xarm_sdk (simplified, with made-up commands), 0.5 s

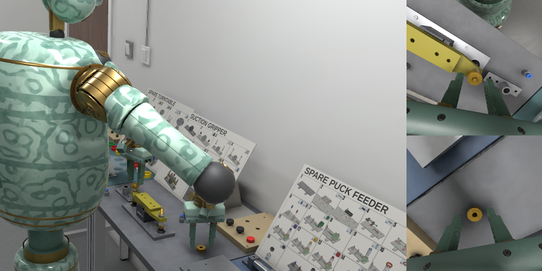R 346 -275 31, 0 0 -100, -86 50 0, 44. L 343 64 108, 0 0 -100, -14 99 0, 37. Base. Camera -519 -1181 741, 65 70 -30, 75 -66 7
right.set_servo_cartesian([346.3, -275.1, 31.0, -179.9, 0.0, -120.2])
right.set_gripper_position(340)
left.set_servo_cartesian([343.1, 64.0, 107.5, -179.9, 0.0, -172.0])
left.set_gripper_position(284)
base.move(0.0, 0.0, 0.0)

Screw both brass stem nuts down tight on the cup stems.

right.set_servo_cartesian([345.9, -273.3, 17.1, -179.9, 0.0, -120.1])
left.set_servo_cartesian([343.3, 64.2, 107.4, -179.9, 0.0, -172.0])
